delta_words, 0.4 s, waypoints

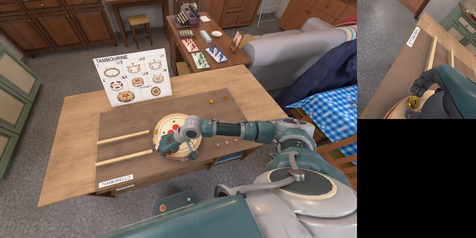R -46 643 214, 1 100 1, -98 1 -19, 30, tips 15 24 124, 24 69 126, 6 69 125, -10 40 65, -22 40 59. Base. Camera 723, 0 84 54, 100 0 0

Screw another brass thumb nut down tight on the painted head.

R right 1 down 1 away 1 tipnear 1 ccw 51 close 1t500500500i500500500m500500500r500500501l501499501 B500500500
